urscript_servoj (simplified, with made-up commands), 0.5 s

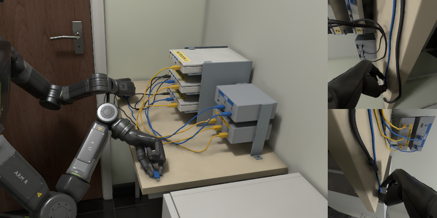R joints 40 13 -39 112 -38 -109 0, 521 -229 11, 5 -79 -61, 100 0 9, 2, tips 12 35 124, 15 61 127, 6 43 71, -10 40 63, -21 39 57. L joints 38 30 -34 118 -22 -101 3, 529 317 11, 11 78 -61, -99 7 -9, 3, tips 12 -34 124, 15 -60 127, 6 -44 71, -10 -40 63, -21 -39 57. Torso joints 164. Base. Camera 330 -893 576, 27 85 -46, 96 -28 4
right: servoj([0.7023, 0.2232, -0.6850, 1.9521, -0.6588, -1.9001, 0.0007])
right: rq_move(250)
right: set_thumb([0.012, 0.035, 0.124])
right: set_index([0.015, 0.061, 0.127])
right: set_middle([0.006, 0.043, 0.071])
right: set_ring([-0.010, 0.040, 0.063])
right: set_little([-0.021, 0.039, 0.057])
left: servoj([0.6676, 0.5241, -0.5985, 2.0544, -0.3767, -1.7652, 0.0562])
left: rq_move(248)
left: set_thumb([0.012, -0.034, 0.124])
left: set_index([0.015, -0.060, 0.127])
left: set_middle([0.006, -0.044, 0.071])
left: set_ring([-0.010, -0.040, 0.063])
left: set_little([-0.021, -0.039, 0.057])
set_torso([0.164])
set_base([0.000, 0.000, 0.0000])

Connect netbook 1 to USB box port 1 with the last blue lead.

right: servoj([0.7290, 0.2154, -0.6725, 1.9740, -0.6489, -1.9366, -0.0407])
right: rq_move(255)
right: set_thumb([0.014, 0.041, 0.123])
right: set_index([0.017, 0.050, 0.124])
right: set_middle([0.006, 0.044, 0.067])
right: set_ring([-0.010, 0.041, 0.059])
right: set_little([-0.021, 0.040, 0.054])
left: servoj([0.6943, 0.5220, -0.5830, 2.0788, -0.3541, -1.8054, 0.0202])
left: rq_move(255)
left: set_thumb([0.015, -0.041, 0.123])
left: set_index([0.017, -0.049, 0.124])
left: set_middle([0.006, -0.044, 0.066])
left: set_ring([-0.010, -0.041, 0.059])
left: set_little([-0.021, -0.040, 0.054])
set_base([0.000, 0.000, 0.0001])
